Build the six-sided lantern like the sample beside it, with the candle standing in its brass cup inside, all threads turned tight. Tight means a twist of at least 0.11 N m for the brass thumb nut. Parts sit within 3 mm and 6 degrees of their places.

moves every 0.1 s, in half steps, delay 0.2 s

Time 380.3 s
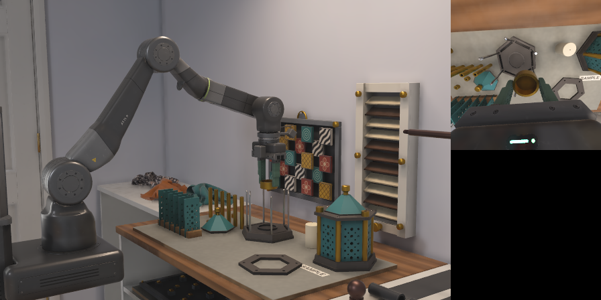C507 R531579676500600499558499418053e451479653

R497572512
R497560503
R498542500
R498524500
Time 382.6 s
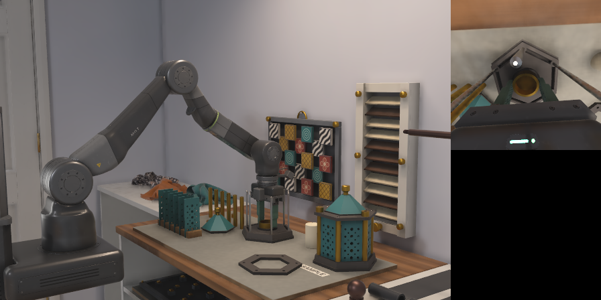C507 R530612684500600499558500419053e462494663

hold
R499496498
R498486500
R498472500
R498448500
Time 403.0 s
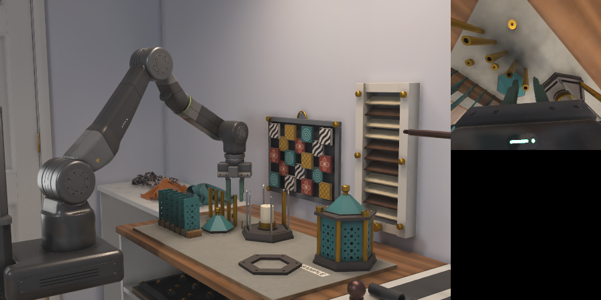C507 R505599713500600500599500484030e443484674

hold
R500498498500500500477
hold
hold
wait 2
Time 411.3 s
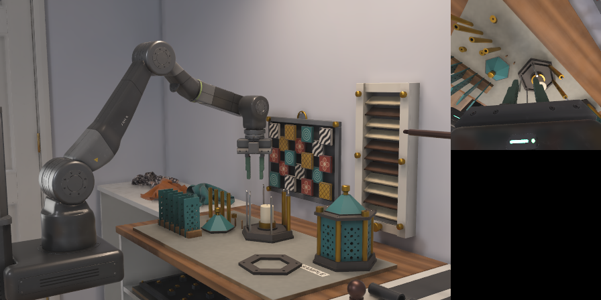C507 R520577702500600499599500484030e445480665

R437520557
R448526545
R466532531
R482532516
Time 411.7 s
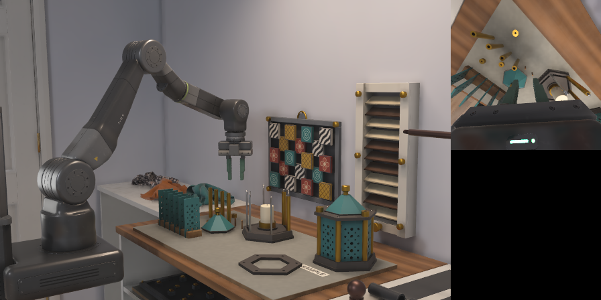C507 R505581717500600499599500484030e437479671

R492526506
R496516499
R499508498
hold
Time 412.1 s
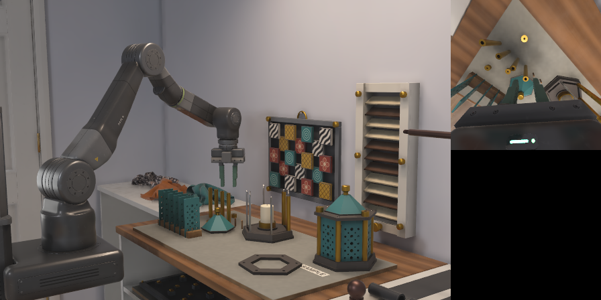C507 R500588722500600500599500484030e437481675

hold
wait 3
R499498496
hold
hold
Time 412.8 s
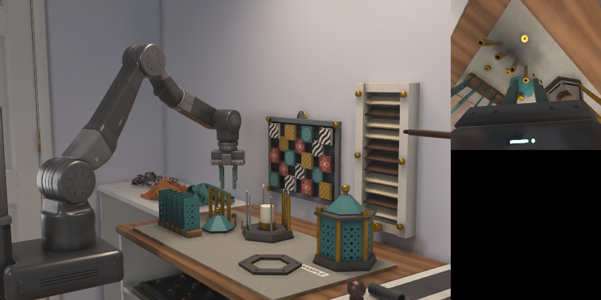C507 R500589722500600500599500484030e437481675

R500498498
hold
R499500498
R499512498
R498524500
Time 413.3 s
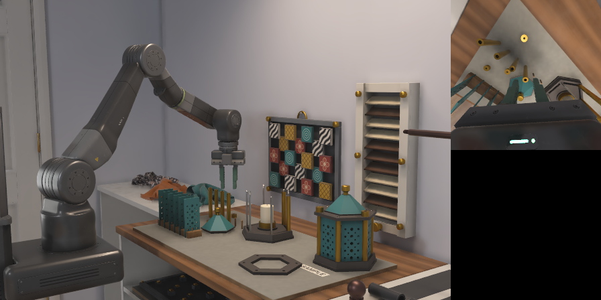C507 R500589722500600500599500484030e437481675

R498534500
R499536498
R499528498
R499516498
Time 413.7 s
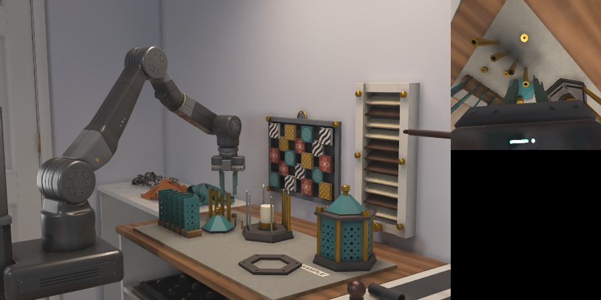C507 R500595722500600500599500484030e438483677

R499506498
R499502498
hold
hold
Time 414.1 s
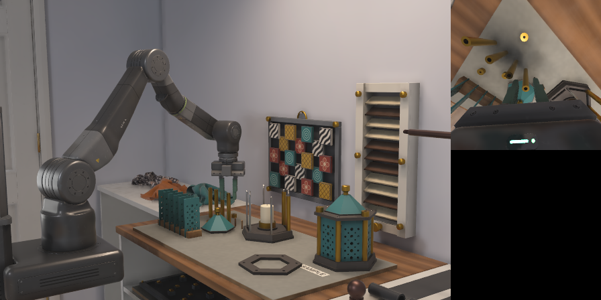C507 R500599722500600500599500484030e440485678

R500498498500500500477
hold
hold
hold
hold
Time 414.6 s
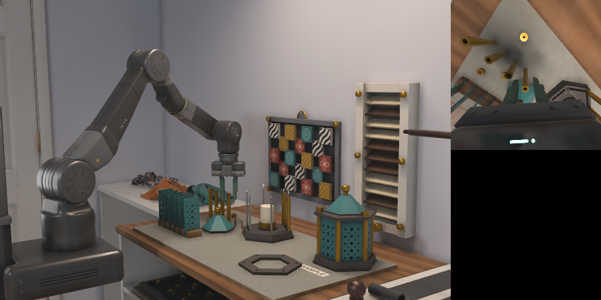C507 R500599722500600500599500484030e440485678

R498498500
R498496500
R499484498
R499470498
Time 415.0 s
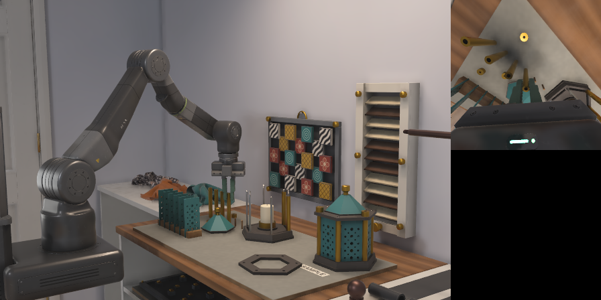C507 R500599722500600500599500484013e440485678

R500450498
R505432495
R521420482
R538416470
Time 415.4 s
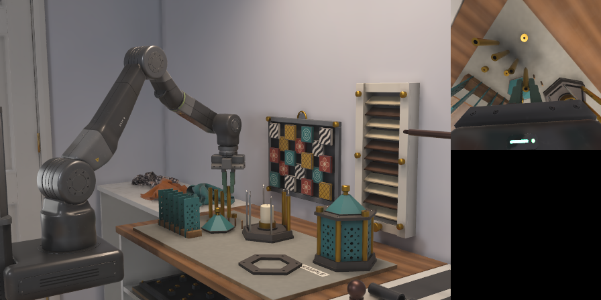C507 R500591722500600500599500484013e438482676

R550418460
R557420456
R562424453
R563428451
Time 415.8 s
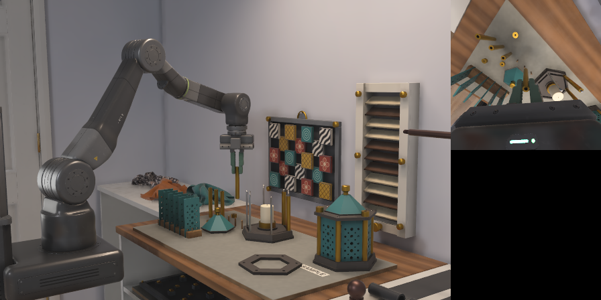C507 R509573715500600500599500484013e438478669

R560436454
R555448459
R543468467
R530486476
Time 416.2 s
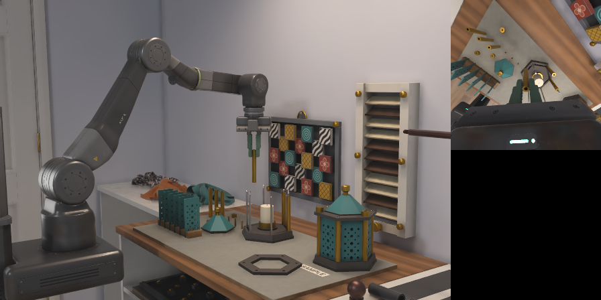C507 R523558705500600500599500484013e442478664

R515502487
R503512495
hold
hold
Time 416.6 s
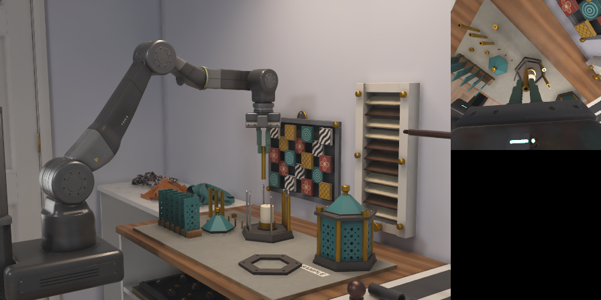C507 R529557701500600500599500484013e447480662

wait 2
R498500500
R498500501
hold
R496498499
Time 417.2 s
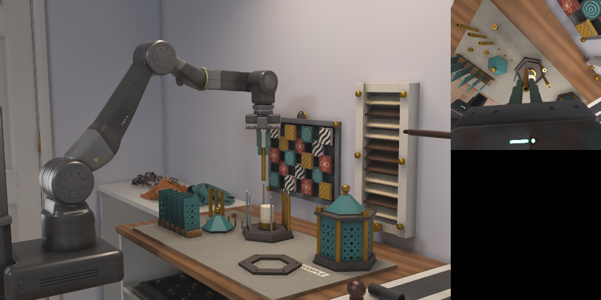C507 R529557701500600500599500484013e447480662

hold
hold
R499506498
R499516498
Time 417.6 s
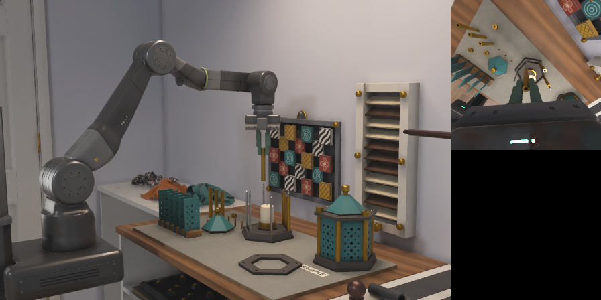C507 R529558701500600500599500484013e447480662

R500522498
R500524500
R498520500
R496514499
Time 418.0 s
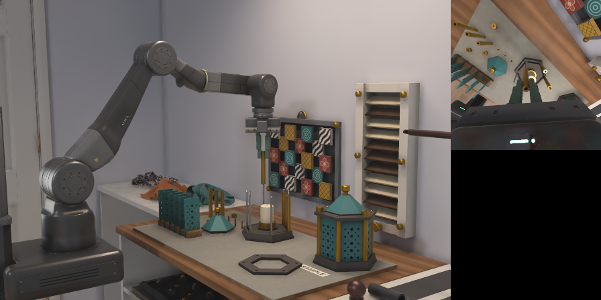C507 R529561701500600500599500484013e447480663

R499506498
hold
hold
hold
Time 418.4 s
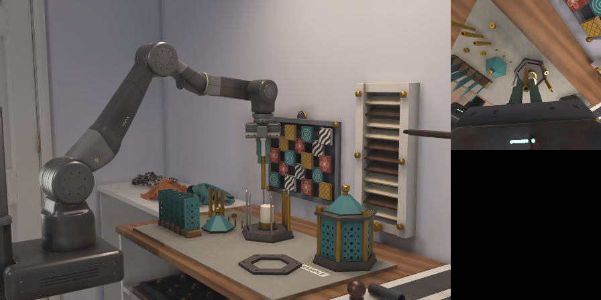C507 R529565701500600500599500484013e448481663

R498512500
R498528500
R498552500
R498570500
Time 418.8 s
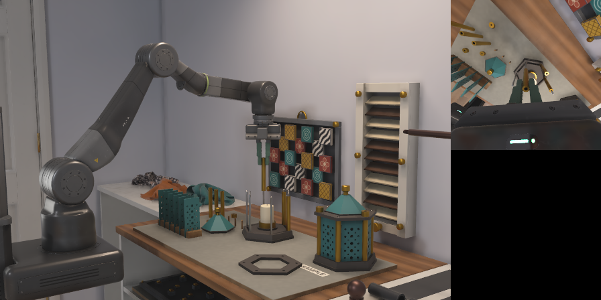C507 R529567701500600500599500484013e448481663

R498578500
R498576500
R498562500
R498548500
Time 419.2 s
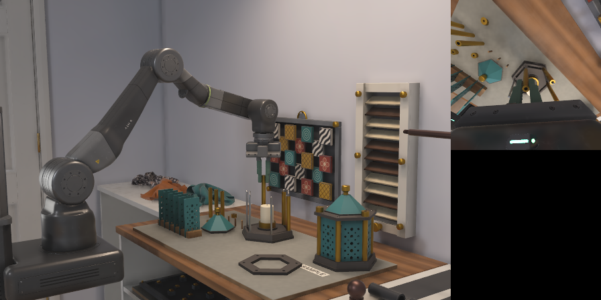C507 R529582701500600500599500484013e451485666

R498530500
R498518500
hold
R498500500
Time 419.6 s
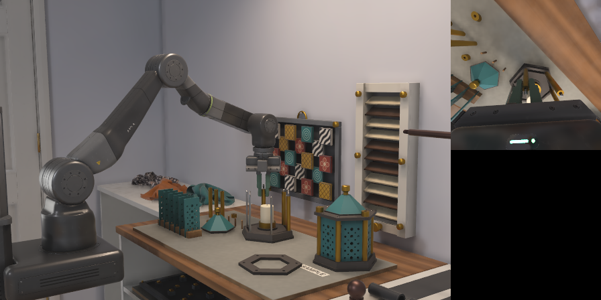C507 R529592701500600500599500484013e454489668

hold
hold
R498498500500500500517
hold
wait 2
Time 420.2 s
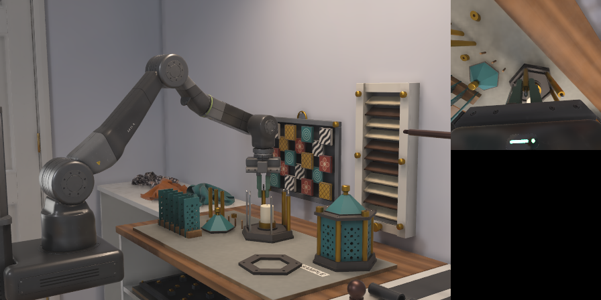C507 R529593701500600500599500484013e455489668

hold
hold
R499492498
R499480498
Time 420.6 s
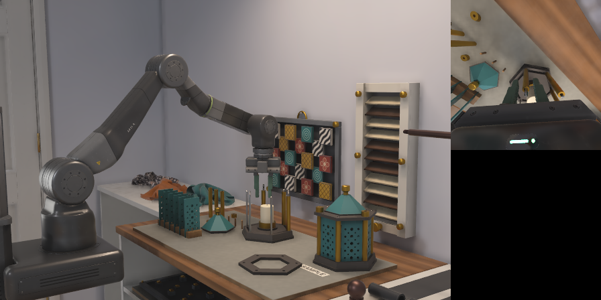C507 R529593701500600500599500484030e455489668

R498462500
R498446500
R496442501
R490450506
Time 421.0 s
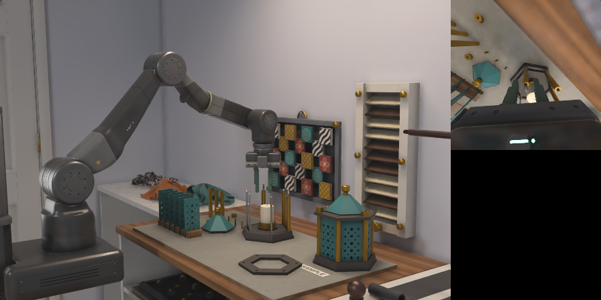C507 R529587701500600500599500484030e453488667

R473468520
R452486538
R434498552
R426508561
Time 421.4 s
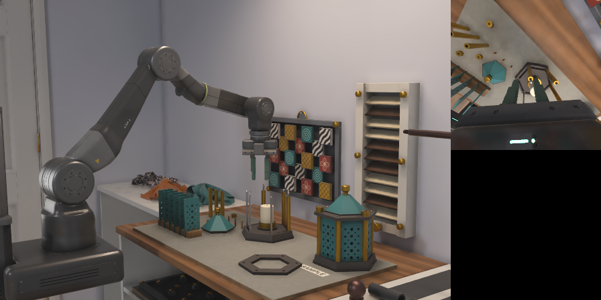C507 R525578704500600500599500484030e449484666

R423512564
R421516564
R427520559
R437520551
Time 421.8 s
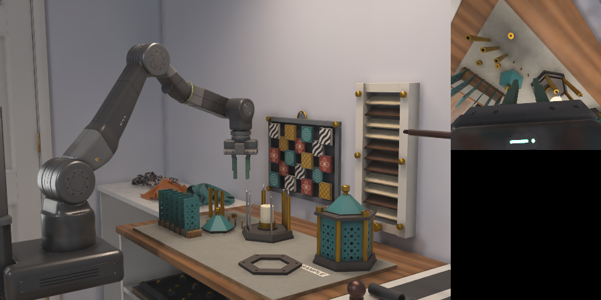C507 R509580718500600499599500484030e441481671

R450522540
R465526527
R480524514
R491518504
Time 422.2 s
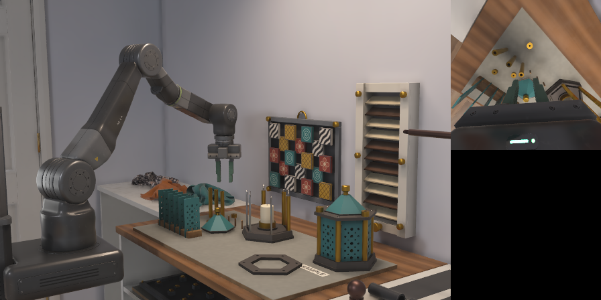C507 R496585729500600499599500484030e435481677

R498510500
hold
hold
hold
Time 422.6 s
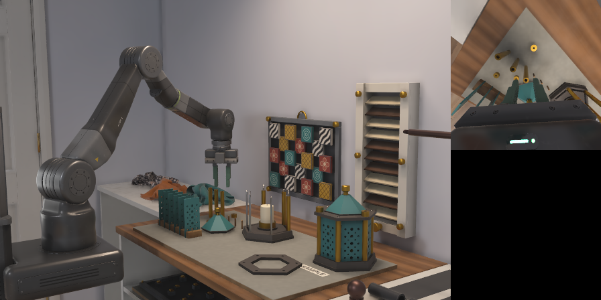C507 R495589730500600499599500484030e434482679

hold
hold
R499498496
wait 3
R500512498
R499524498
R499536498
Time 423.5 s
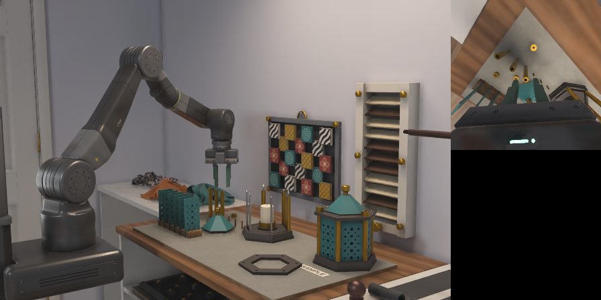C507 R495589730500600500599500484030e434482679

R499538498
R499528498
R499516498
R499508498
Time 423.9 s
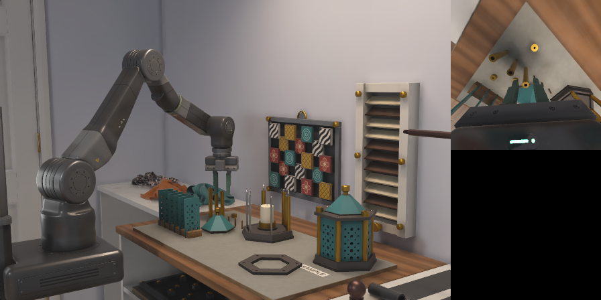C507 R495596730500600499599500484030e436485681

hold
hold
hold
R500498498502500499477
